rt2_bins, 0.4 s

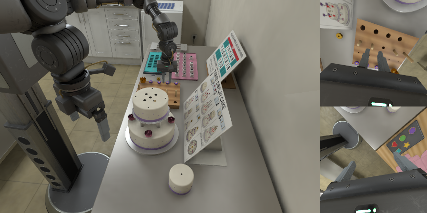R 431 -291 1213, 0 0 -100, 91 -42 0, 110. L 545 333 951, 0 0 -100, -99 -12 0, 24. Base. Camera 671 -595 1579, -13 74 -66, 98 17 0

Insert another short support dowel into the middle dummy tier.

0 128 128 128 128 128 128 0 128 137 96 128 128 128 199 128 128 128
